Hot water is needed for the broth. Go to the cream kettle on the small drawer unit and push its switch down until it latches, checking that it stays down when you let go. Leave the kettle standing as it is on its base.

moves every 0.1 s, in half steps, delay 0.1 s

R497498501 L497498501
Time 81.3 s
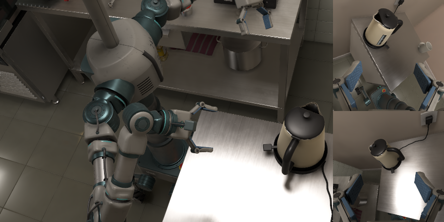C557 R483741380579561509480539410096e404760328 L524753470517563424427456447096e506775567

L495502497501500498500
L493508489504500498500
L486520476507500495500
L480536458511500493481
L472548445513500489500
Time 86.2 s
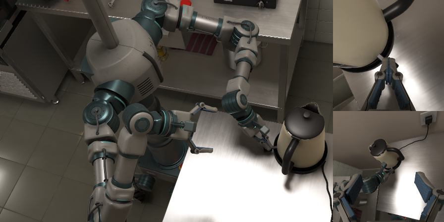C557 R483741380579561509480539410096e405760328 L524831407544582463421515440000e513794506

L498476503
L494460506
L489444512
L480430519
L472422525500500500540e512460503
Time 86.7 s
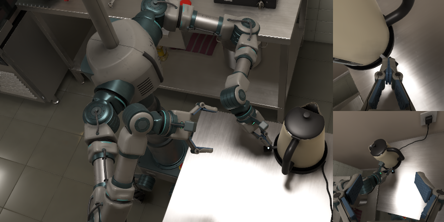C557 R483741380579561509480539410096e405760328 L522821408544582463421515440000e515789506

L466420531500500500540
L461420535500500500540
L461428535502500501540
L465440533502500501540
L472456525502500501540
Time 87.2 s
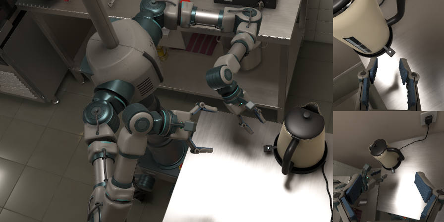C557 R483741380579561509480539410096e405760328 L514802416544582462421515440052e517780507

L481470517500500500530
L491484508
hold
L498498503
hold
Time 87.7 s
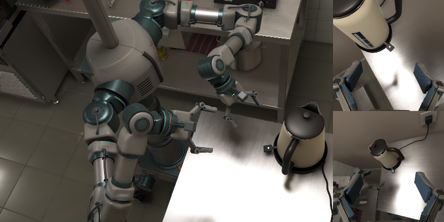C557 R483741380579561509480539410096e405760328 L509796419544582462421515440096e517777507

hold
hold
hold
hold
hold
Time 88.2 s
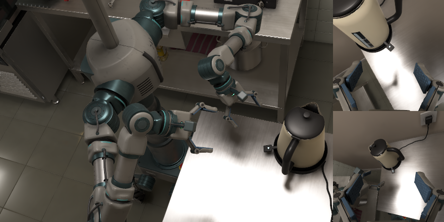C557 R483741380579561509480539410096e405760328 L509796419544582462421515440096e517777508

hold
hold
hold
hold
hold
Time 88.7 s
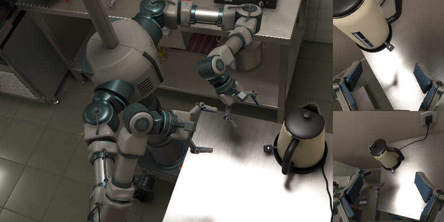C557 R483741380579561509480539410096e405760328 L509796419544582462421515440096e517777508

done
